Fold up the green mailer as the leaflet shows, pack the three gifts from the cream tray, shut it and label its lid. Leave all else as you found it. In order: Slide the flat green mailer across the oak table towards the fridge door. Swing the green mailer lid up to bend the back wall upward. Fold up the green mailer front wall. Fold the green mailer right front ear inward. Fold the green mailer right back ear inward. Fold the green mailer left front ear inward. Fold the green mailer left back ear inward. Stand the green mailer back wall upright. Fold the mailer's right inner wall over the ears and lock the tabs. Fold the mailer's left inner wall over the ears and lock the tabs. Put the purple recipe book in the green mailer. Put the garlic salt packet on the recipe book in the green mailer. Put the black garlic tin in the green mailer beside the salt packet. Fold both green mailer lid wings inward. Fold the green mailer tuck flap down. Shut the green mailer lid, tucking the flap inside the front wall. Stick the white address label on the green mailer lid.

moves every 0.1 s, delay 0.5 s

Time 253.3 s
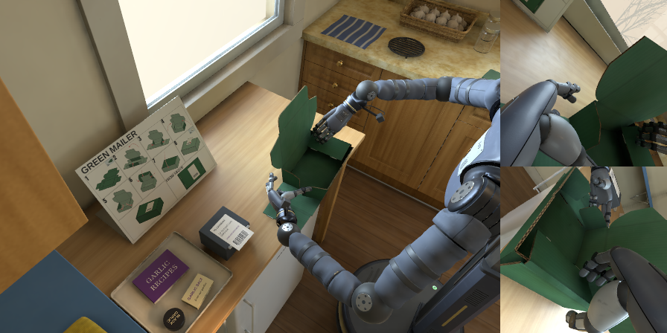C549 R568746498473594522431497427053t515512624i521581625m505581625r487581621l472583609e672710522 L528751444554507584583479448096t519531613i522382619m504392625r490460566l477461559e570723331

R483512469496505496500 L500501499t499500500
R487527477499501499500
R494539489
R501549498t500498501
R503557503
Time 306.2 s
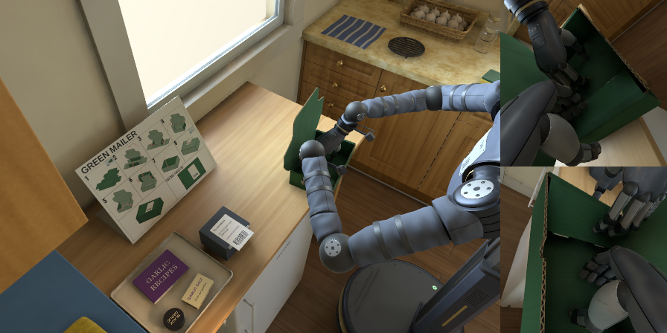C549 R567764481497600503415499448045t514519624i521578625m504580625r488582622l473583609e664716516 L546753456475597493455482412047t515483625i521419625m504423625r488422622l472420610e550708363

Rt501490501 L495508498511501499500t500492499
Rt501489501 L495507497511501498500
Rt501488501 L495507497511500498500t500496500i500503500m500502500r500501500l500502500
L495507496510499498500t500497500i500503500m500502500r500502500
Rt502487500 L496506497509500498500i500503500m500502500r500502500l500503500
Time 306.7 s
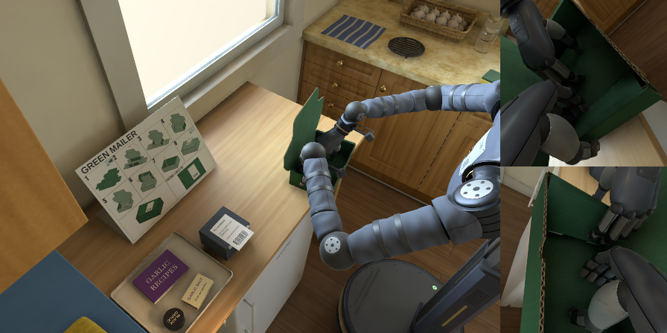C549 R567764481497600503415499448047t514518624i521580625m504580625r488582622l473583609e663716516 L544758456473596499455487412043t515482624i521423626m504423626r488429622l472425610e552711357

Rt502486500 L496505497508500498500t500498500i500504500m500503500r500503500
L497504498503500500500t500496500i500504500m500503500r500501500l500502500
Rt502487500 L499504499495500504500t500495499i500505500m500503500r500502500l501502500
L499505500491499506500t500494498i500506499m500504499l501502500
Rt501491501 L498505499493499504500t500494498i500507499m500505499l500503500
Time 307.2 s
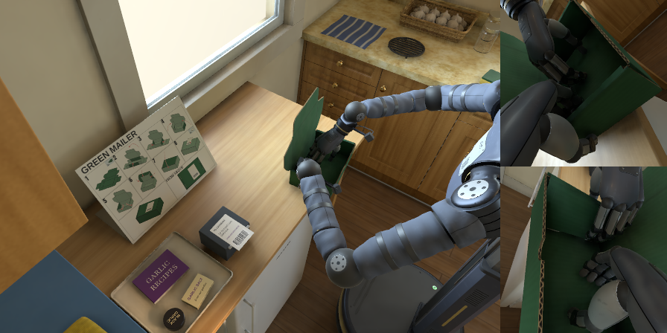C549 R566764481497600503415499448048t514517624i521580625m504580625r488582622l473583609e663716516 L543761455476596518455505411031t515473623i521427625m505427625r488430622l472428610e555714348

Rt501494501 L498504498497500503500t500494499i500508499r500502499
Rt501496501i499500501 L498504498500500502500t501493499m500505500r500502499
Rt501499500 L497505497500500502500t501492498i499508499
Rt501501500 Lt501491497i499509498m500505499
Rt501502500i500501500 Lt501490497
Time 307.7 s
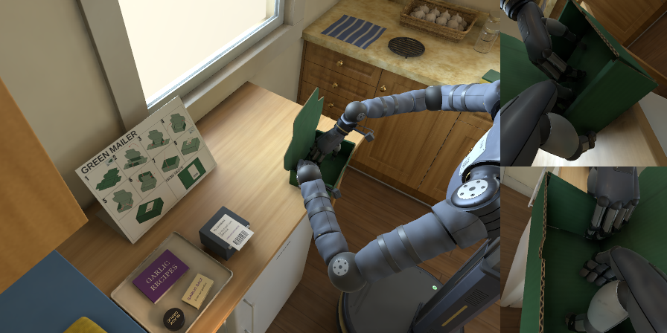C549 R567764481497600503415499448058t515508624i521581625m504580625r488582622l473583609e663716516 L543762455472595516454502411025t516469623i521429625m504429625r488431622l473431610e555714349

Rt501504501 Lt501489497i500510498m500506498
Rt501505501 L497504498t501488496i500510498
Rt501506500 L497504498498499499500t501487496i500511498
Rt501507500 L496504499497499496500t501486495m500506498r500502500
Rt501508500 Lt502485495i500512497m500507498
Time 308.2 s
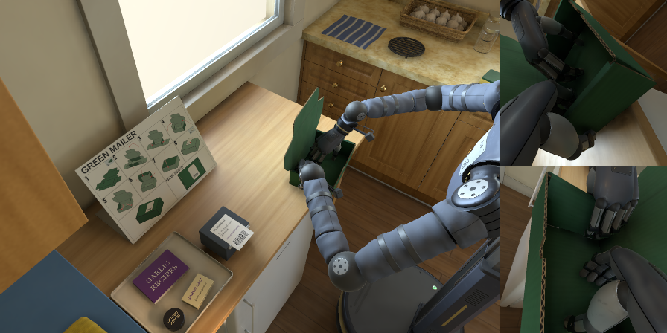C549 R567764481497600503415499448059t515506624i521581626m504580625r488582622l473583609e664716516 L543762454469594517454501411023t516468623i520429625m504430625r487432621l472433610e555714348

Rt501508500i500499500 L497504498499500500500t502484494i500513497
Rt501509500 L498504498500500502500t502483494r500502500
Rt501510500i500498500 L498505498500500502500t502482493i500513497r500503500
Rt500511499 L497504498500499502500
Rt500512499i500497500 L497504498t502480492i500515496m501508498
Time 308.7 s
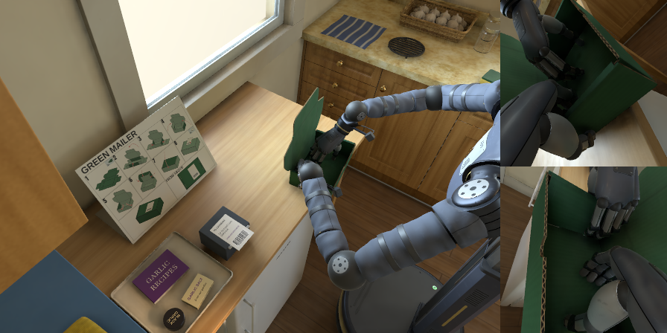C549 R567764481497600503415499448059t515507625i521582625m504580625r488582622l473583609e664715516 L543762454472595515454501411022t515467623i521430625m504431625r487432621l472433610e555714349

Rt500513499 Lt502480492r501504499
Rt501512499 Lt502479492i499516496
Rt501511500i500496500 Lt502478491m500509498r500505499
Lt502477490i499516495m500509497
L497504499498500498500t503476489i500517495
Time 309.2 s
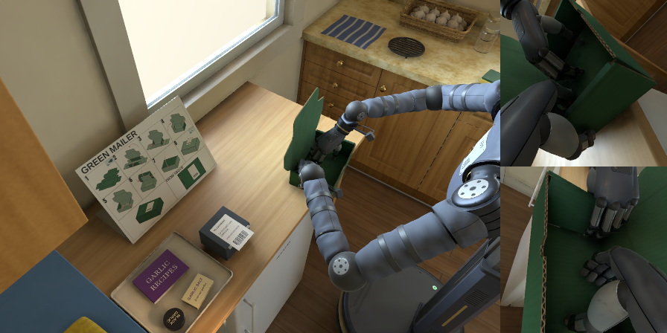C549 R567764481497600503415499448056t515510624i521582625m504580625r488582622l473583609e664715516 L543762454469594517454501411021t515467623i521430625m504431625r487433622l472433610e555714348

Rt501505500 L496504499497500496500t503472488i500520495m500512497l500503500
Rt501503500
Rt501501500 L498504500t503471487i499519494m500511497r501505499
R498501501i501499500 L498501501500500500500t503470486i499518494m501510497l501502500
Rt501500501i501500500 Lt504469485i499517494m501510497r501504499l501502500
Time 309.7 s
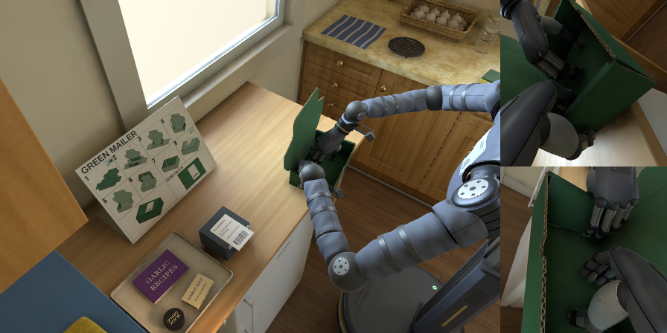C549 R567764481497600503415499448047t515518624i521580625m504580625r488582622l473583609e664715516 L543762454470594516454501411020t515466622i521431625m504432625r487434622l472433610e555714348

Rt501498501 Li500516495r500504499l500503500
Rt500496500i500502500 Lt503474486i500517494m500510497r500505499
Rt499495500i499502500 Lt504472485i500518493m500511496l500504499
R501502500t499494500 Lt504470484i499519493m500511496r500505498l501504499
R502504500499500499500t499494500 L500501500499499499500t504469483m500511496r500506498
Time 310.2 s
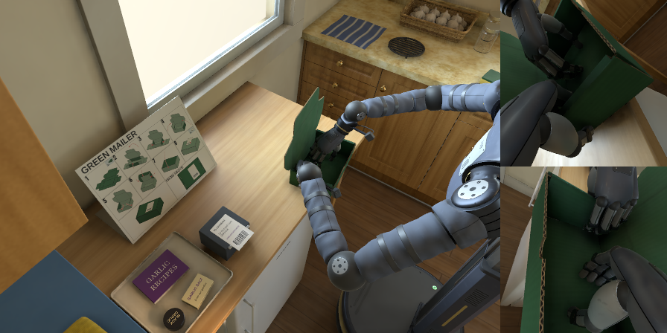C549 R566764481498600503415499448046t516518624i522578625m504580625r488582622l473583609e663715516 L542763454472595515454501411004t516458621i520440623m505439624r488438621l473437610e555714349

R504507501498500497500t500494500 L501502499498499498500
R504508501 L501502499499499500500
Rt501493500 L501503499501499502500
Rt501494500 L500503499501500503500t504468481m501511495
Rt501493501 L500502499501500502500
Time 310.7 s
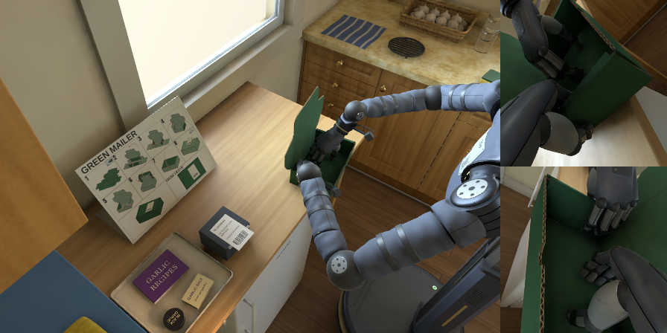C549 R566764481498600502415499448049t514516624i521580625m504580625r488582622l473583609e663715516 L542762454473595515454501411003t516459622i523441624m504440624r487439621l473439609e555713349

Rm500501500
Rt501495501i501500500
hold
Rt502495500
L500502500500499501500t503470483
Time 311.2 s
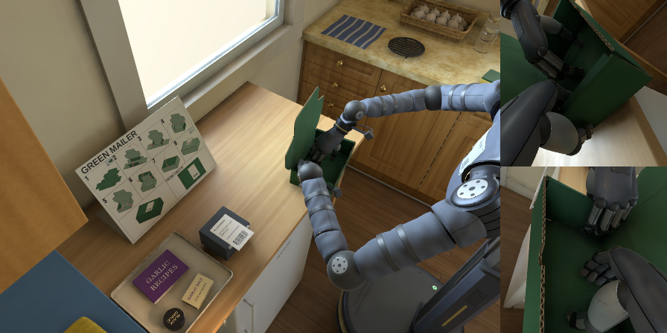C549 R567764481499600501415499448053t514513624i521581625m504581625r488582622l473583609e663715516 L542762454471594515454500411003t516459622i523441625m504440624r487440621l472440609e555714349

Ri500499501 L502503501502499506500t502477489i498514495m500509497r501504499
Rm500500501 L504503503504498512500t501484493i498510496m500506497r501503499l501502499
Rt502495501 L504503503505499515500t500489496i498506497m500504498l501501500
Rm500499500 L504502502505500516500t500492497i499504498m500503498r500502500l501500500
L503502501506500516500t500493498i499501500m500502500r500501500l500499500
Rt501499501i501500500 L503501501508500515500t500494498i500501500m500501500l499500500
